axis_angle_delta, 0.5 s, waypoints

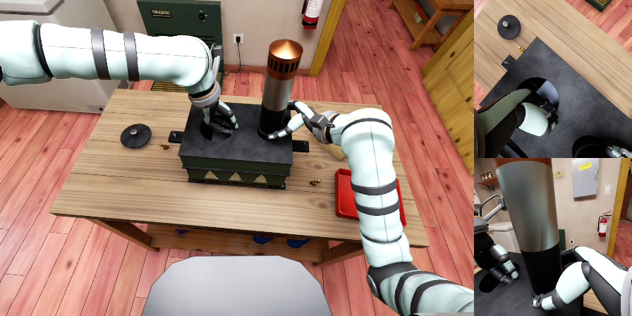R 457 -87 198, 7 78 -62, 100 -9 0, 54, tips 13 5 104, 20 71 106, 6 72 105. L 465 -5 179, -8 -81 -58, -5 -58 81, 0, tips 13 -44 98, 19 -52 107, 5 -50 108. Base. Camera 119 0 600, 52 -1 -85, -1 -100 0

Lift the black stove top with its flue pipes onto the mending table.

right position: 0.0 0.0 -0.1; rotation: -0.54 -0.76 -0.38 0.1; gripper: 7.0; thumb: -0.1 -0.6 0.0; index: 0.0 0.8 0.0; middle: 0.0 0.8 0.0
left position: -0.1 0.0 -0.1; rotation: 0.87 -0.47 -0.10 0.4; gripper: 0.1; thumb: 0.4 -1.7 -1.1; index: -0.3 2.5 -1.1; middle: -0.2 2.3 -1.5
base: 0.0 0.0 0.0
